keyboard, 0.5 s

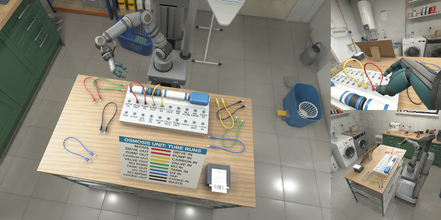R -209 954 712, 78 61 -15, -19 0 -98, 18, tips 12 18 105, 13 60 105, 5 36 62. Base. Camera 1191, 2 89 45, 100 -2 0

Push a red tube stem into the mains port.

> a1 x1 B 0 -128 0.3
